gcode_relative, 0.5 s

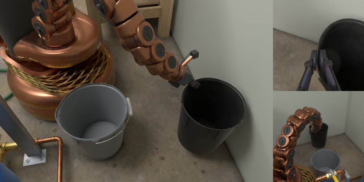R 694 125 311, 44 57 -70, 88 -45 18, 8. Camera 836 -509 991, -36 53 -77, 83 56 0

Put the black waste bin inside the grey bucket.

G91 G1 X-0.3 Y-0.4 Z2.5 A-0.3 B-0.3 C0.0 S0.0
